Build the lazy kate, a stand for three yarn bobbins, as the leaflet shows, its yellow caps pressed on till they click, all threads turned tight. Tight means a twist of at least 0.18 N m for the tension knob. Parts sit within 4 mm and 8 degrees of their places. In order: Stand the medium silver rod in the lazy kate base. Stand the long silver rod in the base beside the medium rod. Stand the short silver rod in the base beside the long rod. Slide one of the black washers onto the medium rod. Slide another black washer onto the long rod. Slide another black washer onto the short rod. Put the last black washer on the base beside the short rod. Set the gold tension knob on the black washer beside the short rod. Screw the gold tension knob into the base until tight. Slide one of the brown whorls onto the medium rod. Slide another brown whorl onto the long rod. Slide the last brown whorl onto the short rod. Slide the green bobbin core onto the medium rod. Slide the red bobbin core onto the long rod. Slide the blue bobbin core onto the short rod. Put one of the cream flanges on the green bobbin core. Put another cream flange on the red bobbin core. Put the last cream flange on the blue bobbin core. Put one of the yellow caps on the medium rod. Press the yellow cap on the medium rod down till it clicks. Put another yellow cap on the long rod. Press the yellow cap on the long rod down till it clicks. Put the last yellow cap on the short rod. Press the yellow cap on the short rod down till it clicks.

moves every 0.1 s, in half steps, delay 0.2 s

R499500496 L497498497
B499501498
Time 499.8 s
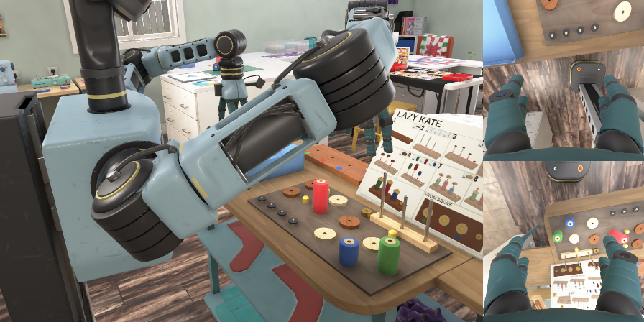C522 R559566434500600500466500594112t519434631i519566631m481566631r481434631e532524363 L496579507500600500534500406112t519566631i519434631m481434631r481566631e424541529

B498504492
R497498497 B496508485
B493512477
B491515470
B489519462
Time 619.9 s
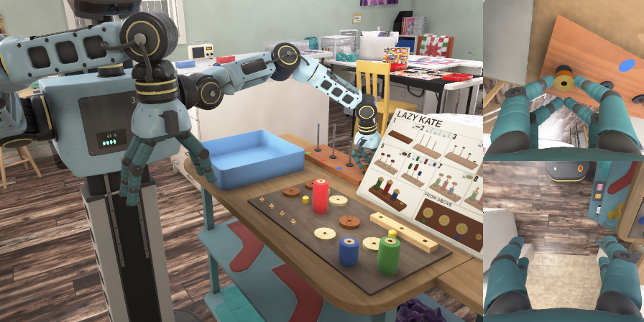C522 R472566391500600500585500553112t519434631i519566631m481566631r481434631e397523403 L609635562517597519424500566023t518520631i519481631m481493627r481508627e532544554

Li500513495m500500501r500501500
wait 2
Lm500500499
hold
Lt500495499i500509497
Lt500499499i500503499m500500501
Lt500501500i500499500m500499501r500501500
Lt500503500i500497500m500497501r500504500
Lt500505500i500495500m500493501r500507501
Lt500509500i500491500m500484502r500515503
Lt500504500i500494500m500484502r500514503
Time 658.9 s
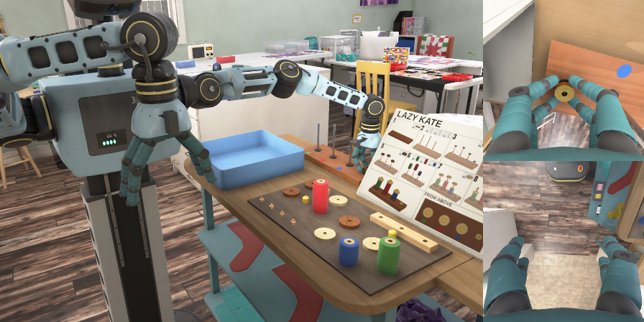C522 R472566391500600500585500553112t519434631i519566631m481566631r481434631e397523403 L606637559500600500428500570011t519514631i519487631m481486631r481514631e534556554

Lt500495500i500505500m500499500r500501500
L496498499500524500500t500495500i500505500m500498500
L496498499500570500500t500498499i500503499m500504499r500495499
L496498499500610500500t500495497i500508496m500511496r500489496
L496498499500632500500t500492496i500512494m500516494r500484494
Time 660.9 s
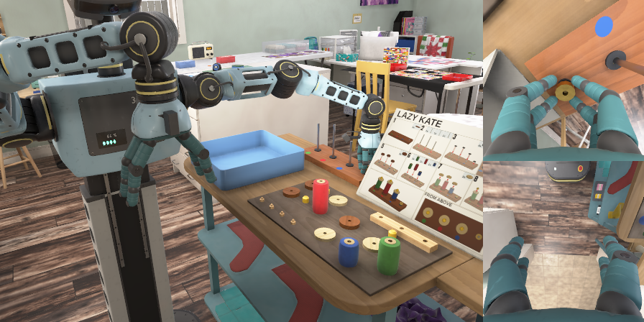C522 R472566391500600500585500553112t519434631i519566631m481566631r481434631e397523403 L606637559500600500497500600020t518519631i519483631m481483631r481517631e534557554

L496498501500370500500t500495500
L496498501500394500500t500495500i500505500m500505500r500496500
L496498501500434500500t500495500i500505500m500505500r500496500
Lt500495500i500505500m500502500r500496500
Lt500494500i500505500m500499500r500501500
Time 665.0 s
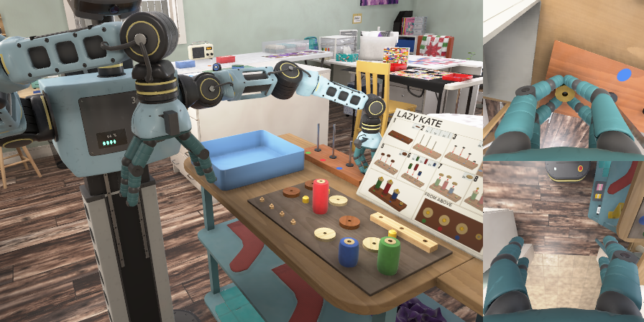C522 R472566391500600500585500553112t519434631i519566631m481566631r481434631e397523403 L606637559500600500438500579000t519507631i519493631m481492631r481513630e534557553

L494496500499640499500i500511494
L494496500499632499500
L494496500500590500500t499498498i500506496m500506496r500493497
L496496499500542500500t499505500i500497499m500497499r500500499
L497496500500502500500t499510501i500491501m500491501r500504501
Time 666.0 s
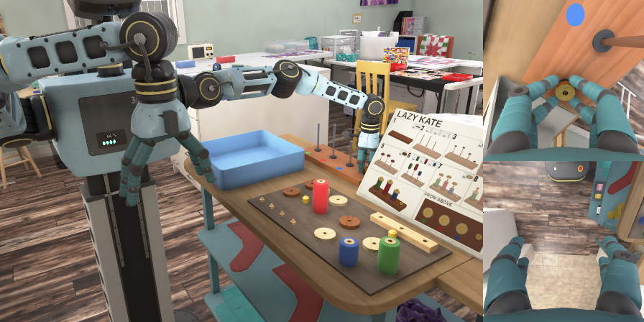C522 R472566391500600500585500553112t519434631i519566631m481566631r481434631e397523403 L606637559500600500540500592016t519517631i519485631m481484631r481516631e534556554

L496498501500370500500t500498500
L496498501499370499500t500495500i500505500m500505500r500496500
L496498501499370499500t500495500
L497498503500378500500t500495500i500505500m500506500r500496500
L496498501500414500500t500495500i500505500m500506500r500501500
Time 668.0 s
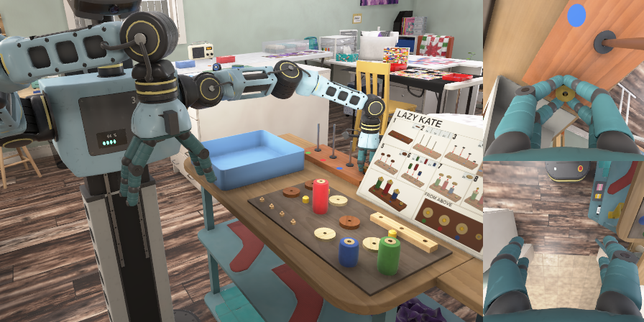C522 R472566391500600500585500553112t519434631i519566631m481566631r481434631e397523403 L606638559500600500549500587000t519506630i519494630m481494631r481513630e534557554

hold
hold
Lt499496498i500509495m500509495r500490496
Lt499502499i500501498m500501498r500496498
Lt499508501i500493500m500492500r500502500
Lt499510501i500490501m500490501r500504501
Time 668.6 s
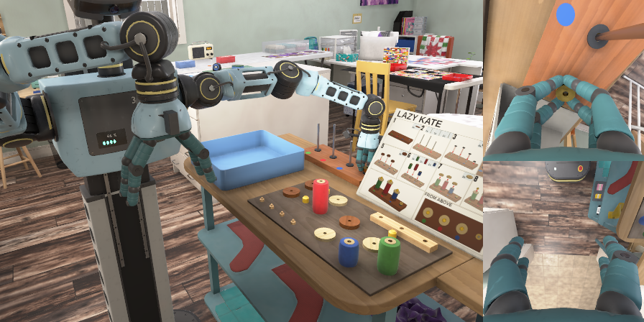C522 R472566391500600500585500553112t519434631i519566631m481566631r481434631e397523403 L606638559499600500556500583000t519506630i519494630m481494630r481513630e534557554

Lt499510502i500490502m500490501r500504501
Lt499508501i500495501m500495501
Lm500498500
hold
L496498501500474497500t500498500
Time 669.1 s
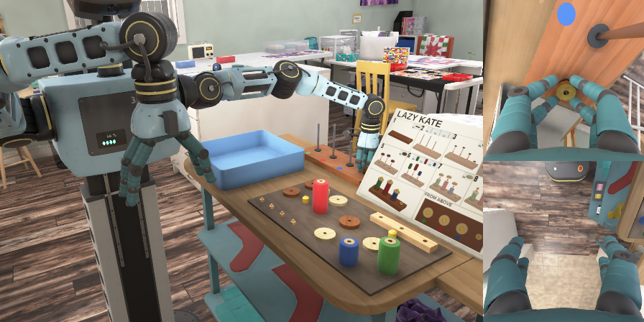C522 R472566391500600500585500553112t519434631i519566631m481566631r481434631e397523403 L606637559500600500556500583018t519518631i519484631m481484631r481516631e534557553

L496496501500430497500
L496496501500390500500
L497496500500368500500
L499498501500362500500
L496500501500360500500
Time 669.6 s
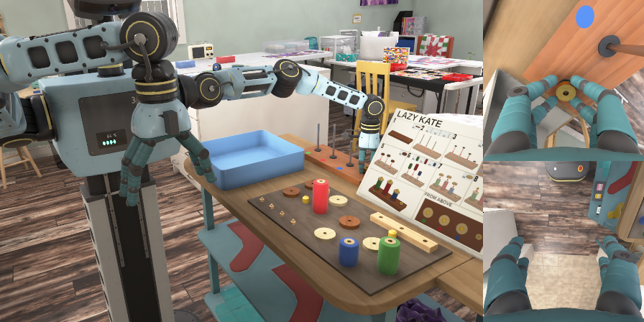C522 R472566391500600500585500553112t519434631i519566631m481566631r481434631e397523403 L606637559500600500526500597018t518517631i519484631m481483631r481517631e534556554

L496498501500360500500
L494498503500360500500
L496498501499386499500
L496498501499430499500
hold
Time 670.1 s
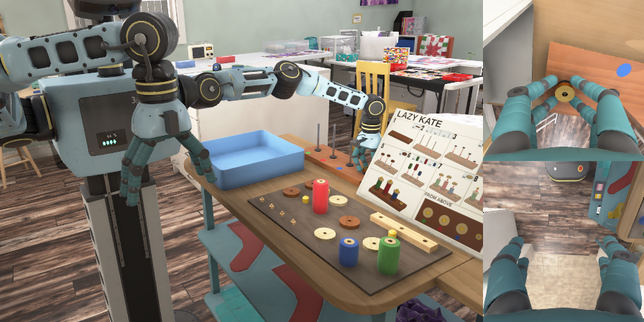C522 R472566391500600500585500553112t519434631i519566631m481566631r481434631e397523403 L606637559500600500430499571017t518517631i519484631m481483631r481517631e534557553

hold
L496496501500498500500t500494500i500505500m500505500r500495500
hold
Lt500494500i500505500m500505500r500495500
Lt500494500i500506500m500501500r500495500
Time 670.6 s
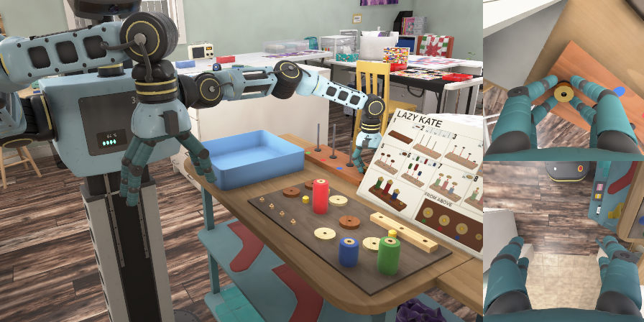C522 R472566391500600500585500553112t519434631i519566631m481566631r481434631e397523403 L606637559500600500411500547015t518516631i519484631m481484631r481516631e534557553

Lt500494500i500505500r500494500
Lt500494500i500506500r500494500
Li500505500r500493500
Lt500497498i500503498m500504498r500495497
Lt500494496i500508495m500510496r500491495
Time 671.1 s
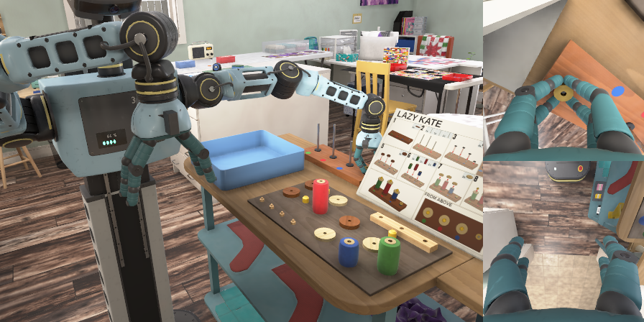C522 R472566391500600500585500553112t519434631i519566631m481566631r481434631e397523403 L606637559500600500411500546000t518507632i519492632m481486632r481511632e534557553

Lt500491495i500513493m500514494r500486492
L497500500500508500500t500491496i500514494m500514495r500485493
L496502499500524500500i500513494
L496502499500540500500t500495498i500509496m500508497r500489495
L496502499500554500500i500508496m500506497r500490496
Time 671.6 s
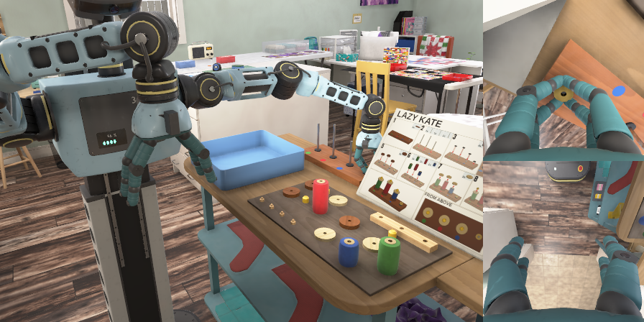C522 R472566391500600500585500553112t519434631i519566631m481566631r481434631e397523403 L606638559500600500413500548000t519503630i519495630m481492629r481508631e534557553

L496502499500560500500i500509496m500507497r500489496
L496502499500564500500t499494497i500510495m500509496r500488494
L496502499499564499500i500511495r500487494
L494502497499566499500
L494502497500566500500
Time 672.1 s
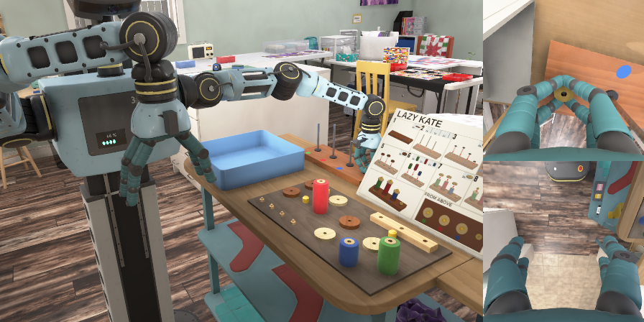C522 R472566391500600500585500553112t519434631i519566631m481566631r481434631e397523403 L606638559500600500439500579000t520502630i519496630m481493629r481508631e534558553

L494502497500566500500
L496502496500564500500
L494502497500564500500
L494502497500564500500
L494502497500566500500
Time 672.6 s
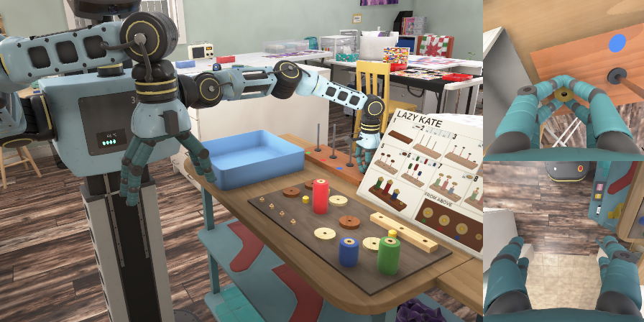C522 R472566391500600500585500553112t519434631i519566631m481566631r481434631e397523403 L606638559500600500482500598000t520502630i519496630m481493629r481508631e534557553

L496502496500566500500
L496502496499566501500
L496502496499564501500
L496502496500564500500
L496502496500554500500
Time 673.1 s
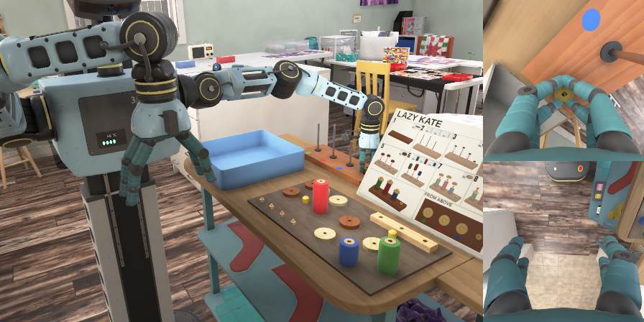C522 R472566391500600500585500553112t519434631i519566631m481566631r481434631e397523403 L606638559500600500530500596000t520502630i519496630m481493629r481508631e534557554

L496502496500534500500
hold
hold
hold
L497498500500500500500
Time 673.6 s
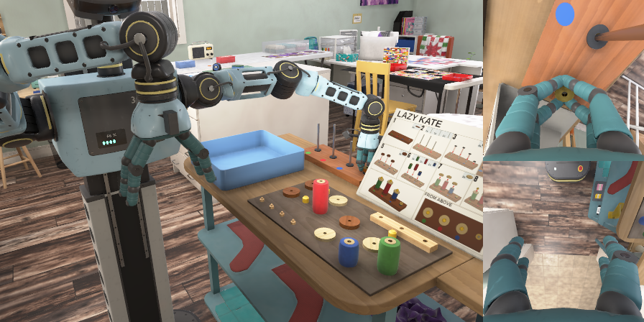C522 R472566391500600500585500553112t519434631i519566631m481566631r481434631e397523403 L606638559500600500555500583000t520502630i519496630m481494629r481508631e534557553

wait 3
L497498500
hold
Lt499495497i500509495
Lt499496497i500508495
hold
Lt499499498i500505496m500506497r500489495
Lt499508501i500496499m500499500r500498498
Lt499516502i500486501m500492501r500506500
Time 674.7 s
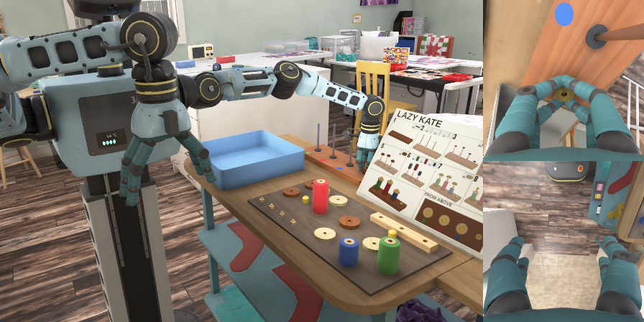C522 R472566391500600500585500553112t519434631i519566631m481566631r481434631e397523403 L606638559500600500555500583000t520502629i519496630m481494629r481508631e534557553

Lt499517502i500484502m500490502r500509500
Lt499513501i500486502m500490502r500509501
Lt500504501i500494501m500495501
L494498500500472500500t500499500i500499500r500502500
L494498497500426500500t500497500i500502500
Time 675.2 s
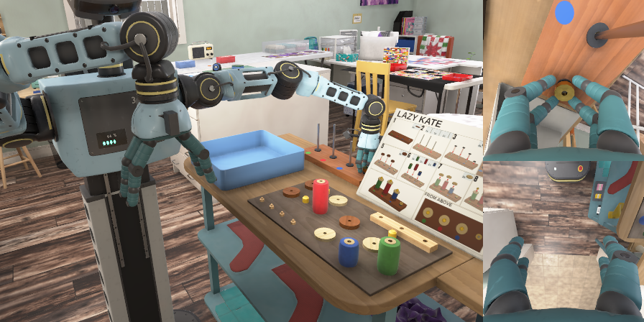C522 R472566391500600500585500553112t519434631i519566631m481566631r481434631e397523403 L606638559500600500555500583025t518521631i519480631m481484631r481516631e534557553

L494498497500388500500r500499500
L496498499500368500500t500498500i500502500
L497496500499362499500
L496496501499360499500i500501500
L497494503500360500500i500501500
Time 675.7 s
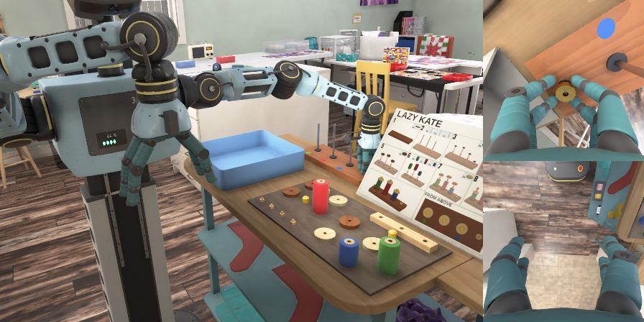C522 R472566391500600500585500553112t519434631i519566631m481566631r481434631e397523403 L606638559500600500494500600020t519518631i519481631m481483631r481517631e534557553

L496496501500360500500i500501500
L496496501500388500500t500499500i500501500
L496496501500434500500i500501500
L496496501
Li500501500m500501500r500499500
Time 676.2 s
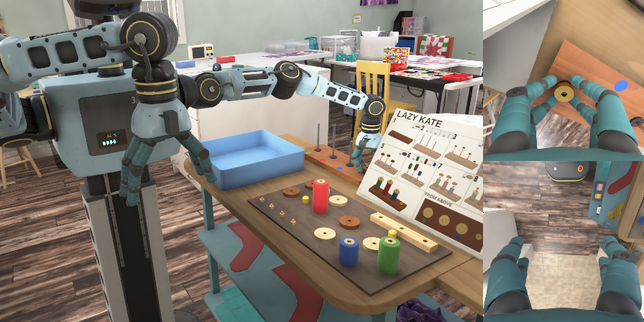C522 R472566391500600500585500553112t519434631i519566631m481566631r481434631e397523403 L606637559500600500415500552018t519517631i519483631m481483631r481516631e534557553

Lt500495500i500505500m500505500r500495500
hold
Lt500495500i500505500m500505500r500495500
Lt500495500i500505500m500505500r500501500
Lt500495500i500505500m500505500
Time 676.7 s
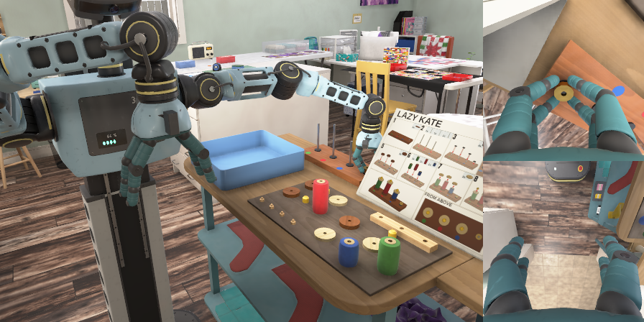C522 R472566391500600500585500553112t519434631i519566631m481566631r481434631e397523403 L606637559500600500412499547009t519513631i519487631m481487631r481514631e534557553

Lt500495500i500505500m500505500
Lt500495500i500505500m500506500
Lt500499499i500501499m500503498r500497499
Lt500495498i500507497m500509496r500491497
Lt500492496i500512495m500514494r500486495
Lt500490496i500513494m500516493r500485494
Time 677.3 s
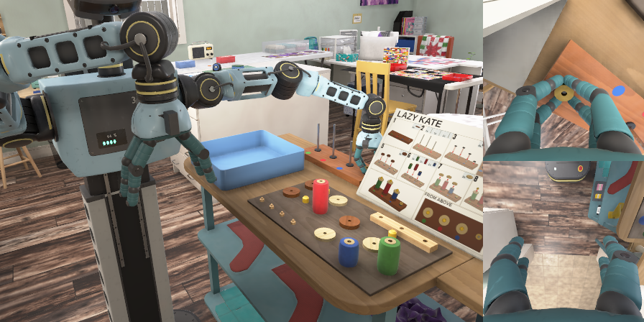C522 R472566391500600500585500553112t519434631i519566631m481566631r481434631e397523403 L606637559500600500412500547000t519507632i519493631m481490632r481515631e534557553

Lr500488495
L494498500500508500500
L494502500500524500500
L496502499499540499500i500511495
L494502497499554499500
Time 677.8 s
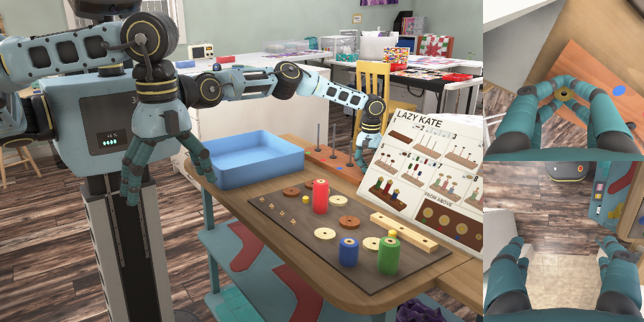C522 R472566391500600500585500553112t519434631i519566631m481566631r481434631e397523403 L606638559500600500412499548000t519504630i519496630m481494631r481508630e534557553

L493502499500560500500
L493502499500564500500
L494502497500564500500
L494502497500564500500
L494502497500566500500
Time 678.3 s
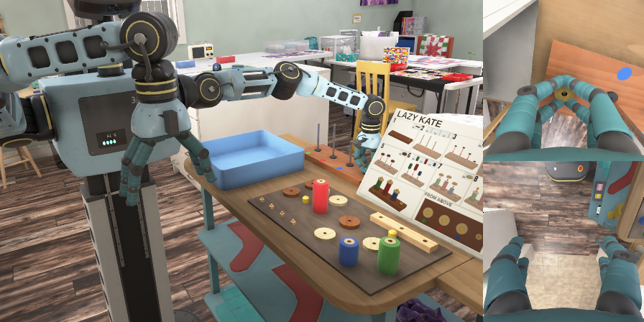C522 R472566391500600500585500553112t519434631i519566631m481566631r481434631e397523403 L606638559500600500436500577000t520503630i519496630m481496630r481508630e534558553

L493502499500566500500
L493502499500566500500
L494502500500564500500
L496502499500564500500
L496502499500564500500
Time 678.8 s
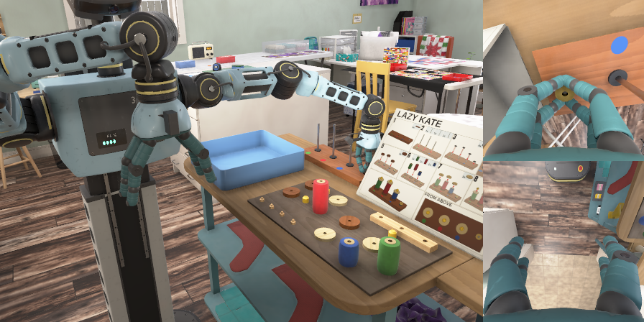C522 R472566391500600500585500553112t519434631i519566631m481566631r481434631e397523403 L606638559500600500478500598000t520503630i519497630m481496630r481509630e534557553

L496502499500566500500
L494502500500566500500
L494500500500566500500
L496500499500564500500
L496500499500552500500
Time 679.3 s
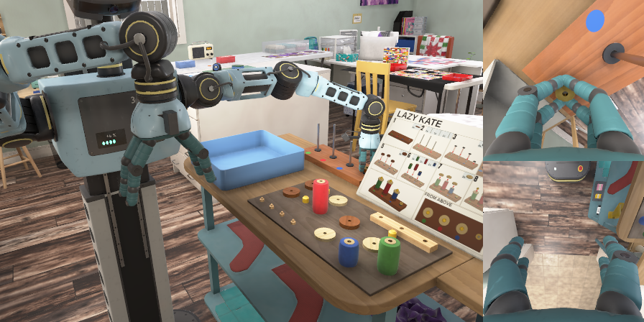C522 R472566391500600500585500553112t519434631i519566631m481566631r481434631e397523403 L606638559500600500526500597000t520503630i519497630m481497630r481509630e534557553

hold
hold
hold
hold
L497498500
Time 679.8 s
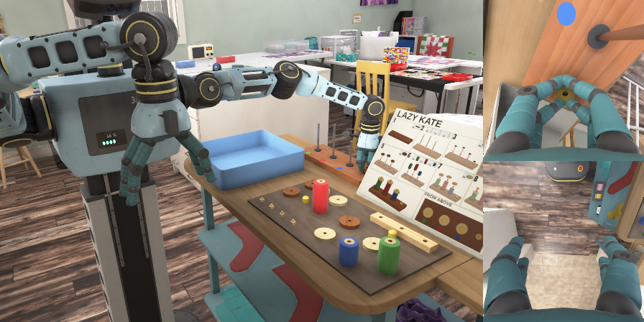C522 R472566391500600500585500553112t519434631i519566631m481566631r481434631e397523403 L606638559500600500555500584000t520503630i519496630m481497629r481509630e534557553

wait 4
Lt499498498i500506496m500504497r500493497
Lt499507500i500495499m500494500r500501499
Lt499514501i500487501m500487501r500507501
Lt499515502i500485502m500487502r500508502
Lt499512502i500487502m500488502r500508502
L496498501500496500500i500495501m500495501r500504501
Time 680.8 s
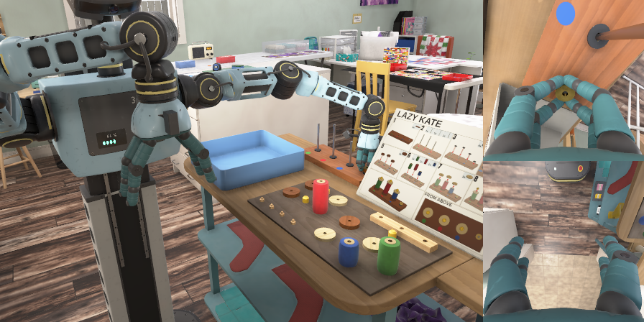C522 R472566391500600500585500553112t519434631i519566631m481566631r481434631e397523403 L606638559500600500555500583001t520509630i519492630m481492629r481511630e534557553

L496498501500458500500t499500500i500499500m500499500r500501500
L496498499500414500500t500497500i500501500r500499500
L496498499500380500500i500502500
L496496501500366500500
L496496501500360500500t500499500
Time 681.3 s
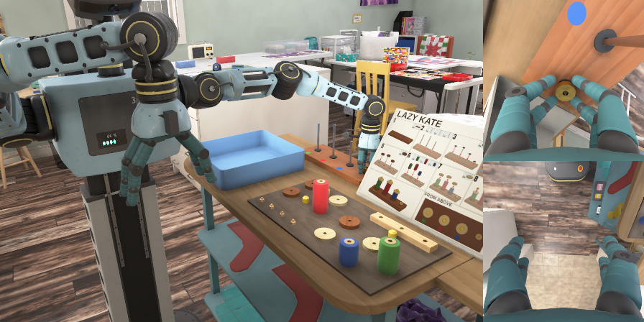C522 R472566391500600500585500553112t519434631i519566631m481566631r481434631e397523403 L606638559500600500537500593022t518519632i519481631m481483631r481517631e534557553

L497494503500360500500
L496496501500360500500
L496496501500366500500
L496496501501402499500
L496496501501446499500
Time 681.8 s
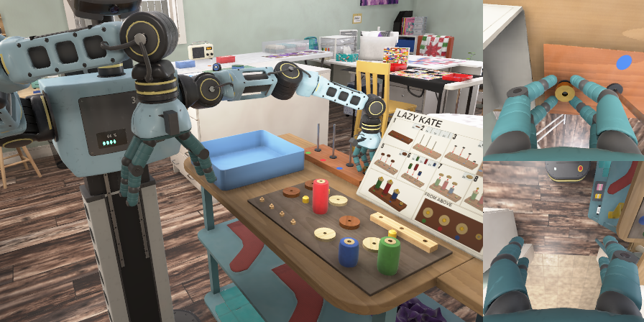C522 R472566391500600500585500553112t519434631i519566631m481566631r481434631e397523403 L606638559500600500440500580018t519517632i519483631m481483631r481517631e534557553

hold
Lt500494500i500505500m500505500r500495500
Li500506500r500494500
Lt500494500i500506500m500505500r500494500
Lt500494500i500506500m500505500r500500499
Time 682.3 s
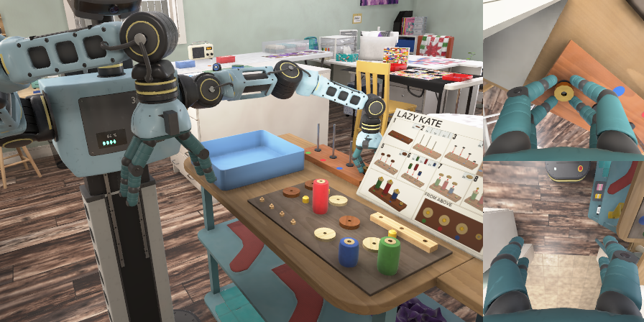C522 R472566391500600500585500553112t519434631i519566631m481566631r481434631e397523403 L606637559500600501411500547016t519516632i519484631m481484631r481516631e534557553

Lt500494500i500506500m500505500
Lt500494500i500506500m500506500
Lt500496499m500506500
Li500503499m500503499r500498500
Lt500493497i500508496m500508496r500492498
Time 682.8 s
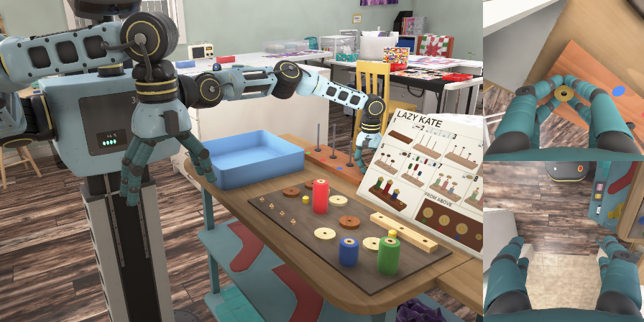C522 R472566391500600500585500553112t519434631i519566631m481566631r481434631e397523403 L606637559500600501412500547000t519507632i519492632m481490632r481514631e534557553

Lt500490496i500513494m500513494r500488496
L494498500500502500500t500489495i500515493m500515493r500486495
L496500499500514500500
L496502499499530499500
L496502499499546499500
L494502497500556500500
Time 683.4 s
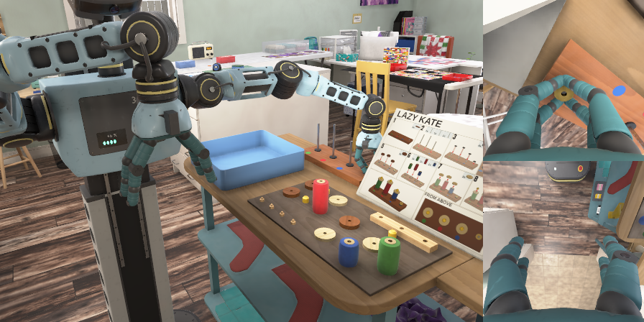C522 R472566391500600500585500553112t519434631i519566631m481566631r481434631e397523403 L606638559500600501413500549000t520503631i519496631m481494631r481509630e534557553

L494502497500562500500
L494502497500564500500
L494500497500564500500
L494500497500564500500t499493497
L494500497500566500500
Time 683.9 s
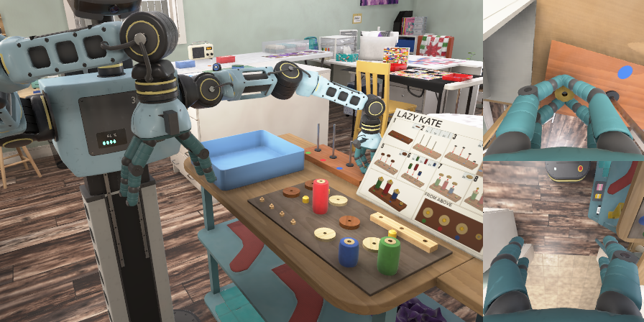C522 R472566391500600500585500553112t519434631i519566631m481566631r481434631e397523403 L607638559500600500438500578000t520502630i519496631m481496630r481509630e534557553

L493500499500566500500r500489495
L493500499500566500500
L494500497500566500500
L494500497500566500500
L494500497500566500500i500516492
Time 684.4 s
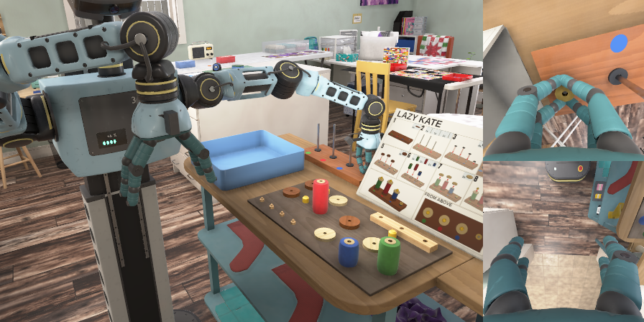C522 R472566391500600500585500553112t519434631i519566631m481566631r481434631e397523403 L606638559500600500481500598000t520500630i519493632m481498629r481510631e534557553

L493500499500566500500
L493500499500564500500
L494500500500554500500
L494500500500540500500t497497498
L496500501500530500500
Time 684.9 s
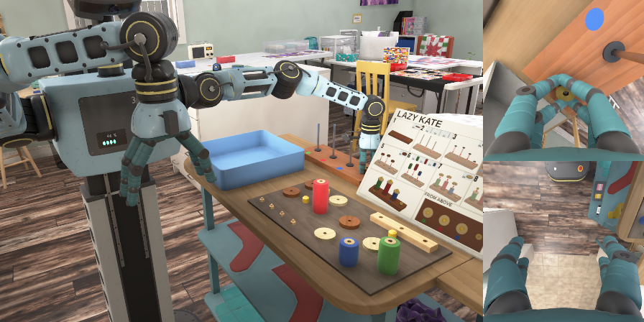C522 R472566391500600500585500553112t519434631i519566631m481566631r481434631e397523403 L606638559500600500528500596000t522498629i519490633m481501628r481512631e534557553

L496498501500496500500
hold
hold
Lt497495499
hold
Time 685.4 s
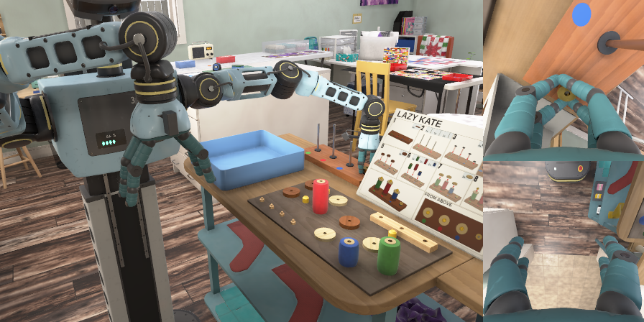C522 R472566391500600500585500553112t519434631i519566631m481566631r481434631e397523403 L606638558500600500540500592000t521499628i519490633m481499628r481511631e534557553

Lt498496498
L497498503t498502500i500513494m500501499r500493497
L497496503t498513502i500500497m500489502r500503500
L497494503t498518502i500490497m500482502r500510500
Lt498521502i500490498m500481502r500510500
Lt498522503m500488501r500508500
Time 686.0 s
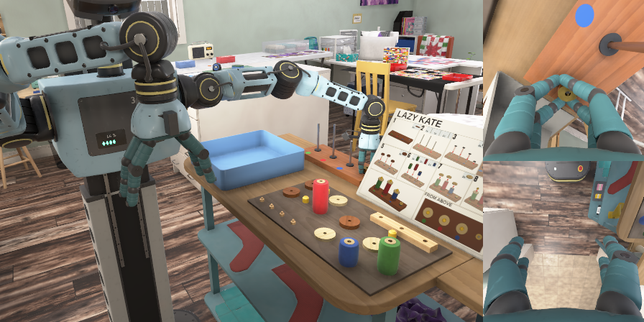C522 R472566391500600500585500553112t519434631i519566631m481566631r481434631e397523403 L606638558500600500538500592000t521502628i519489632m481493629r481513631e534557553

Lt498520502r500504499
Lt498518502m500499500r500501499
Lt498517502r500497499
Lt498509502i500501500m500502500r500497499
L496498501500500500500t499499501i500507498m500507498r500489498
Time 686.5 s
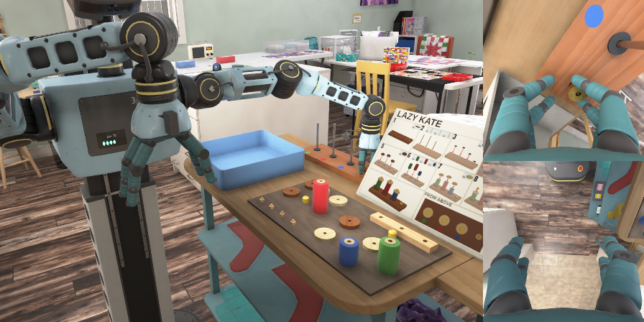C522 R472566391500600500585500553112t519434631i519566631m481566631r481434631e397523403 L606638558500600500538500592024t520519629i519480631m481479631r481529632e534557553

Lt499494499i500512496m500511496r500483496
Lt499494499i500512496m500512496r500482495
Lt499495499r500483495
Li500503499m500504499r500485496
Lr500485496
